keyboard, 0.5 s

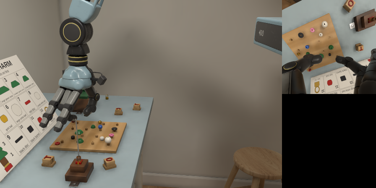R -200 365 866, -2 100 -4, -52 -4 -86, 38, tips 0 -31 158, 30 125 157, 0 29 160, -30 124 157. Base. Camera 1261, 0 31 95, 100 0 0

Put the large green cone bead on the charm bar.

> a13 f24 w31 q20 x1
